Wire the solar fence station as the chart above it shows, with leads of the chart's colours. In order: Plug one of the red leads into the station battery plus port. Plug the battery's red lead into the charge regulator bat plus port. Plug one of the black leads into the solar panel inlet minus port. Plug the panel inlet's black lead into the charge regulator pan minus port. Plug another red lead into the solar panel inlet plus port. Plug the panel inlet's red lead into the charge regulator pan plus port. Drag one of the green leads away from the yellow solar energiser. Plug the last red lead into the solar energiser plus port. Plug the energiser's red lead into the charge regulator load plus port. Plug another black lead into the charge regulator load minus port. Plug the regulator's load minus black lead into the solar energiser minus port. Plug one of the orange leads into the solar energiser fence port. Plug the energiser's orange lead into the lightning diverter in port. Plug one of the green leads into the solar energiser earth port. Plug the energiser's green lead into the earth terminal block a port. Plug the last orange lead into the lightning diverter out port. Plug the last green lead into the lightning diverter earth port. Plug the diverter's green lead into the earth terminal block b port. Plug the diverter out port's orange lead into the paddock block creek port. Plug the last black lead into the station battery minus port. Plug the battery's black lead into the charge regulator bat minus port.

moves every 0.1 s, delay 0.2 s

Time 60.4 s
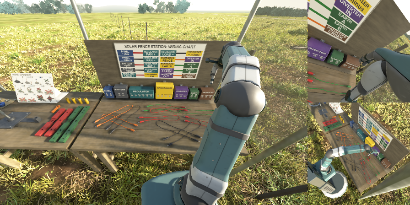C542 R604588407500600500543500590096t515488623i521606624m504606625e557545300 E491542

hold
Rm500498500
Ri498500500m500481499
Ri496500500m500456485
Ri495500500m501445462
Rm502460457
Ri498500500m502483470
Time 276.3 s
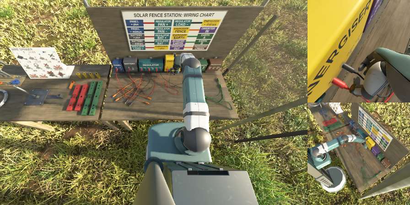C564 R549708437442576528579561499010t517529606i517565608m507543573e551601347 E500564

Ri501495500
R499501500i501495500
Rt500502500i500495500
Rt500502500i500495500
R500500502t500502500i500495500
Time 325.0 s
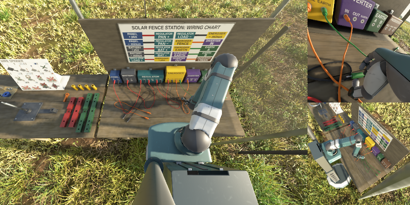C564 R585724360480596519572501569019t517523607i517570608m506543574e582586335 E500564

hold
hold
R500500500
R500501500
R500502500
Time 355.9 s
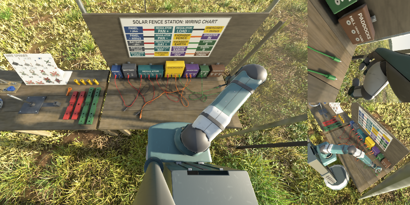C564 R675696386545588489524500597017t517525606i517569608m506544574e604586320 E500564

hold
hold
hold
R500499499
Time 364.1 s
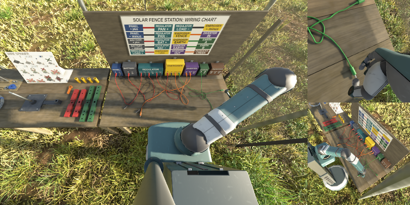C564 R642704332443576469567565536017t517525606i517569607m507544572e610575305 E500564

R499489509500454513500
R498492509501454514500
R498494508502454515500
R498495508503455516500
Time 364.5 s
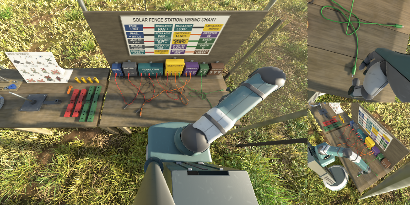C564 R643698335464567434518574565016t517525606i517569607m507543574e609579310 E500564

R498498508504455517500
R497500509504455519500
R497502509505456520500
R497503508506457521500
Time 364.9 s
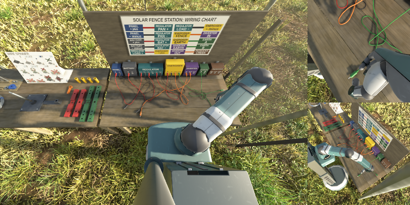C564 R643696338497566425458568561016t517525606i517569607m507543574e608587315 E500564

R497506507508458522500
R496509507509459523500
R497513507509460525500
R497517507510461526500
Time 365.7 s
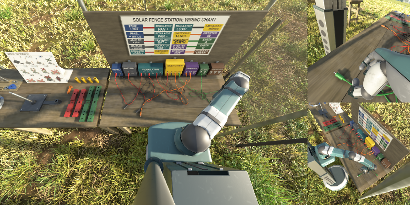C564 R642707345516590460403508478016t517525606i517569607m507543574e607608323 E500564

hold
hold
hold
R501503489500502500500
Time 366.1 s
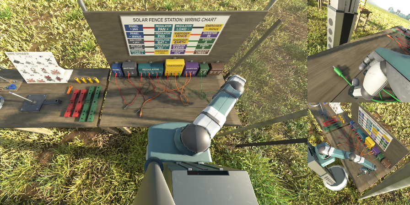C564 R641711345512593466405500468016t517525606i517569607m507543574e607616323 E500564

R503508477500504500500
R505517468500506500500
R505525467500507500500
R502528476500505500500
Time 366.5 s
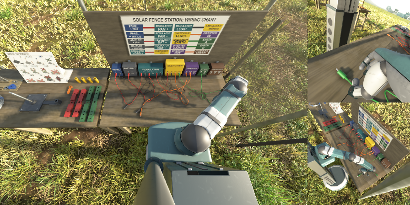C564 R641712341511593465405500470016t517525606i517569607m507543574e609614321 E500564

R501524489
R500517497
R500511500
R499505500
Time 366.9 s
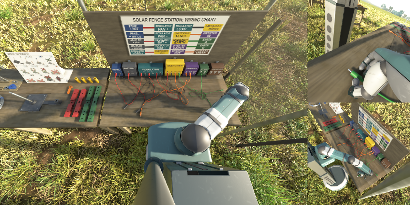C564 R643724331508593465403500477016t517525606i517569607m507543574e612618316 E500564

hold
hold
hold
R501501500
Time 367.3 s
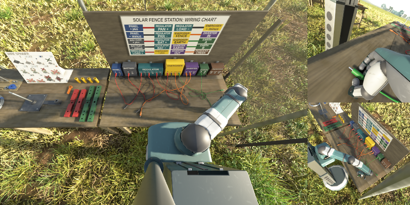C564 R643726331508593465403500477016t517525606i517569607m507543574e612621316 E500564

R500502500
R500502500
hold
hold
hold
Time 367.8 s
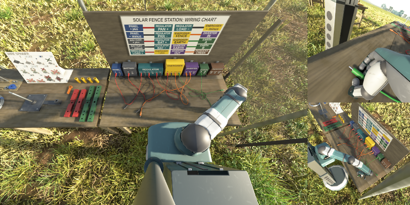C564 R643726331508593465403500477016t517525606i517569607m507543574e612621316 E500564

hold
R500502500
hold
R500502500
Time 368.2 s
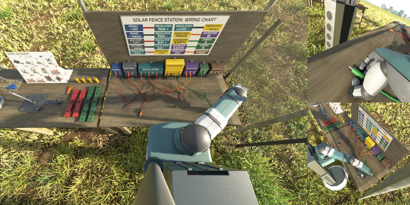C564 R643726331508593465403500477016t517525606i517569607m507543574e612622316 E500564

hold
Rt499499501
Ri500500501
Rt500504501i501496501
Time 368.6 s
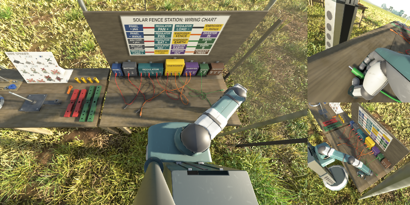C564 R643726331509593465403500477015t518526606i517568607m507543574e612622316 E500564

hold
Rt500504500i500495500
R499503499i500495500
Rt499502500i500495500
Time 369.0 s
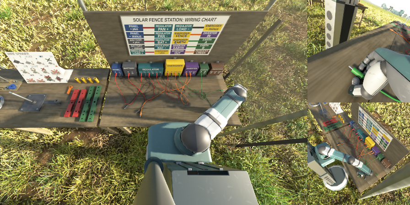C564 R643726331509593465403500477012t518528607i518566608m507543574e612622316 E500564

Rt500502500i501495500
Rt500503500i501495500
Rt500504500i501495500
Rt499502500i499500500
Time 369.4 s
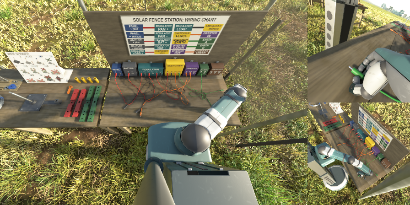C564 R643726331509593465403500477007t518530606i518560608m507543574e612622316 E500564

Rt500508497i501493496m500500498
Rt501516491i503485490m500500497
Rt503522487i505480486m500500497
R500500500t502520488m500500497
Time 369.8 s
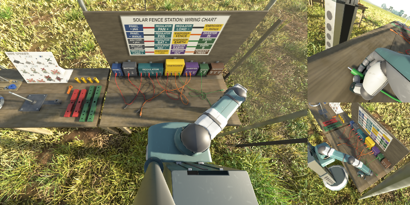C564 R643726331508593465403500477003t518533606i518558607m507543574e612622316 E500564

R500495500t503521488i505479486m500500497
R499487501499502498500t502520490i504480488m500500497
R498468505495510491500t502516492i504483490m500500497
R496450510491519482500t502512494i503487492m500500497
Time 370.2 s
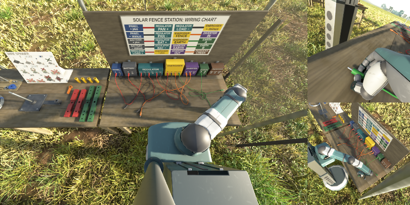C564 R643726331508593465403500477000t518535605i519557607m507543570e612621316 E500564

R492445520489528474500t502510495i503489493m500500497
R488451529488534471500t502513493i503486491m500500497
R486460535489538470500t502515491i503484489m500500497
R485468539492540471500t502518490i504482488m500501498
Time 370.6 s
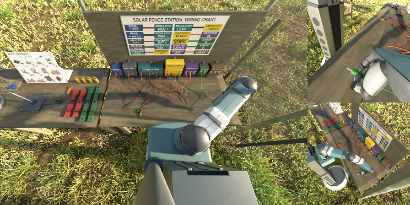C564 R642711334517588455402516495000t518535606i518557608m507543566e609601319 E500564

R485475541495542473500t503520488i504481486
R484481542498543475500t503522486i504479484m500501499
R484486543500544477500
R483489544502546479500t504521486
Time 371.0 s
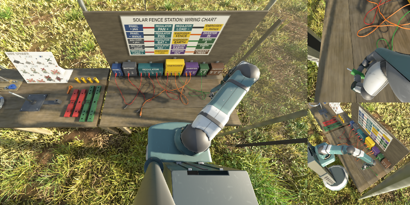C564 R635694351518570430433560543001t517535606i519556608m507544563e600588324 E500564

R483493545505547481500
R483496545507547483500
R482499545509547486500
R482502546511548489500
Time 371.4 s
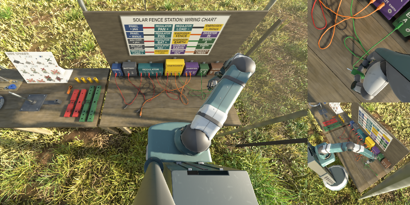C564 R626689369492569428493571570001t518535606i519556608m507545562e593583327 E500564

R482506546513548491500
R481510547514548494500
R481514547516548497500
R482518545517546500500
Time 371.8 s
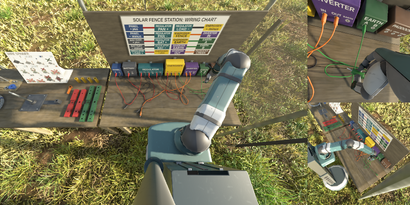C564 R619689387466580450545560566001t518535606i519557608m507545562e587580330 E500564

R486518536515538502500
R490518527512529503500
R493518523511524503500
R493518522510523504500
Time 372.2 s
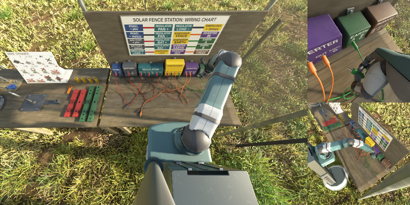C564 R610696410450587502583547531001t518535606i519557608m507545562e582583334 E500564

R494523522511524505500
R495526520511524505500
R497519512508516504500
hold
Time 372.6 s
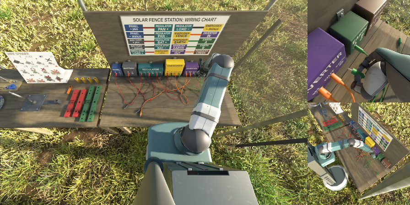C564 R607704421452581532587549508001t518535606i519557608m507545562e580590338 E500564

Rt503519488i504480485
Rt503516491i504483488m500501499
Rt503512494i503486492m500501498
Rt502508496i502489494m500501499
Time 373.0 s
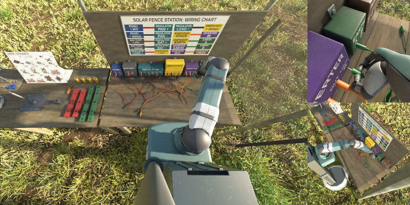C564 R607708424454577544586551499001t518535606i519557608m507545562e579594339 E500564

R500502501
R500503502499501501500t501509495m500500501
R500504502
R500504501499502501500
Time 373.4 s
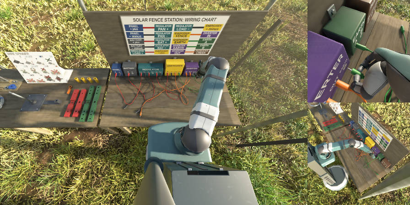C564 R607709425454577544586551499002t518534606i518556608m507546561e579594339 E500564

R500502500499501501500
hold
hold
hold
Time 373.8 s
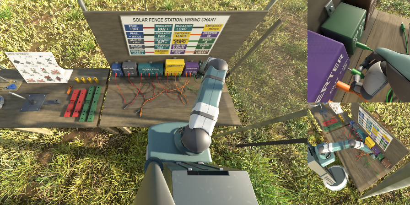C564 R607710425454577544585553497002t518534606i519556608m507546562e579596340 E500564

R501499500501499499500
R501498500502499498500
R501498503502499499500
R500499506
R501499507
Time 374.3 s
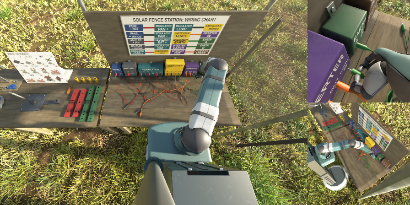C564 R607710425454577544586552499002t518534606i519556608m507546562e579596339 E500564

R501498506
R501498503
R501499502t502511494i502488492m500499501
Rt502513493i503486491
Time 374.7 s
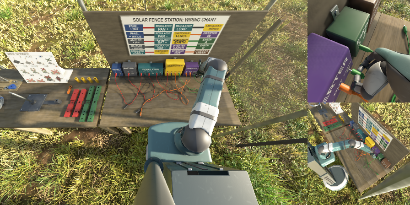C564 R607709427454577544586551499002t518534606i519557608m507546562e579597340 E500564

Rt502515492i502483488
Rt503517490i501481485
Rt503517491i503483487
Rt503513494i503486491m500501499
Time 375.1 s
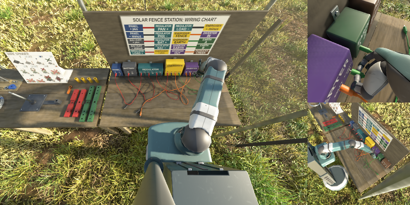C564 R607709428454577544586552499002t517534606i520557608m507545563e579598340 E500564

Rt502509496i502489493
hold
R500499502
R499498504500499500500
